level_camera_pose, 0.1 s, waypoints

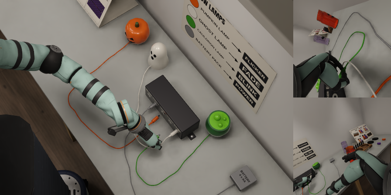R -120 1376 165, 24 42 87, 96 5 -29, 81, tips 13 -10 103, 18 89 104, 3 90 105. L 19 1600 560, 28 93 25, -69 1 72, 2, tips 15 -28 90, 15 -48 92, 6 -37 54. Base. Camera 1641, -1 91 41, 100 1 0
R470844291524542587596505471081t500500500i500500500m500500500 L505900390528593525431501572002t500500500i500500500m500500500 B500500500

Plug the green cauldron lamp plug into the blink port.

R470844291524543587596504471081 L496897409530593522437502578000t500494498i501505498m500499499
